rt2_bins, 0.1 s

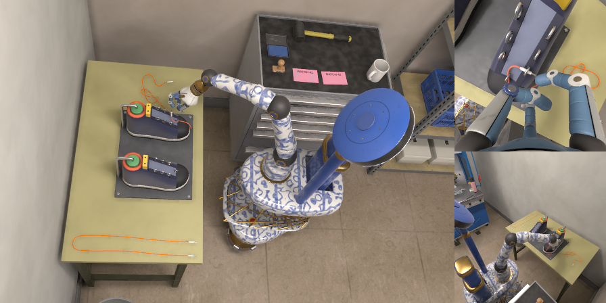R 582 -159 140, 52 19 -84, 13 -98 -14, 24, tips 0 25 106, 15 9 133, -15 8 132. Base. Camera 627 930 1962, -14 -44 -89, -99 -2 17

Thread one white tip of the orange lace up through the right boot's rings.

0 128 128 128 128 128 128 209 128 128 128 128 128 128 128 128 128 128 128 128
